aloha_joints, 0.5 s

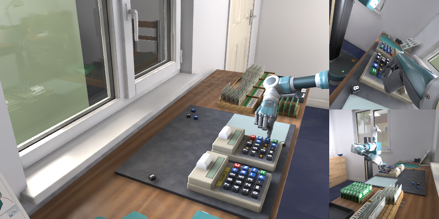R joints 58 89 -78 81 147 -88 -107, 354 -411 826, -7 33 -94, 3 94 33, 0, tips 21 44 80, 17 48 125, 6 44 74, -10 40 66, -22 38 60. Torso joints 591. Base. Camera 224 684 1413, 43 -80 -42, -88 -47 -1
[1.017, 1.552, -1.358, 1.409, 2.573, -1.544, -1.865, 0.00, 0.021, 0.044, 0.080, 0.017, 0.048, 0.125, 0.006, 0.044, 0.074, -0.010, 0.040, 0.066, -0.022, 0.038, 0.060, 0.591, 0.000, 0.000, 0.000]

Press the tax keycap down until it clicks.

[0.997, 1.538, -1.362, 1.388, 2.577, -1.539, -1.888, 0.00, 0.022, 0.045, 0.081, 0.017, 0.049, 0.125, 0.006, 0.043, 0.074, -0.010, 0.040, 0.066, -0.022, 0.038, 0.060, 0.590, 0.000, 0.000, 0.000]
